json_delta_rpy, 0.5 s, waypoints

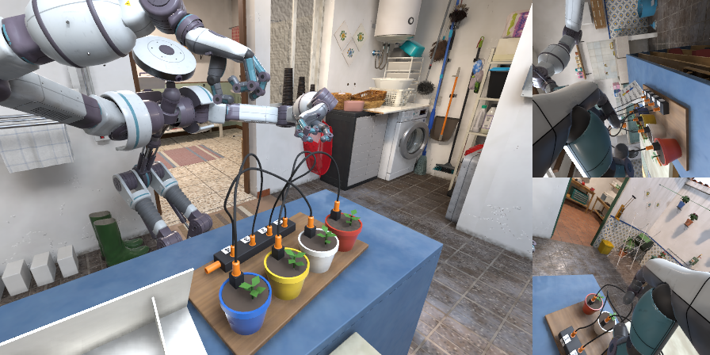R 771 -258 378, 19 6 -98, 92 33 20, 21, tips 24 29 133, 25 87 135, 8 54 93. L 832 72 225, 70 -57 -43, 59 80 -10, 16, tips 24 -32 133, 26 -84 135, 9 -54 93. Base. Camera 1166 -745 455, -51 76 -39, 83 56 0

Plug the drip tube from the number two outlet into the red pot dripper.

{"right": {"position": {"x": -64.8, "y": -28.4, "z": 5.4}, "rotation": {"roll": 0.2, "pitch": 1.0, "yaw": 0.0}, "thumb": {"thumb_x": 0.4, "thumb_y": -0.9, "thumb_z": 0.2}, "index": {"index_x": -0.4, "index_y": -0.2, "index_z": -0.1}, "middle": {"middle_x": -0.2, "middle_y": 0.0, "middle_z": 0.4}}, "left": {"position": {"x": 0.1, "y": 0.0, "z": -0.2}, "thumb": {"thumb_x": 0.0, "thumb_y": 0.2, "thumb_z": 0.0}, "index": {"index_x": -0.8, "index_y": 0.1, "index_z": -0.1}, "middle": {"middle_x": 0.0, "middle_y": 0.0, "middle_z": 0.1}}}
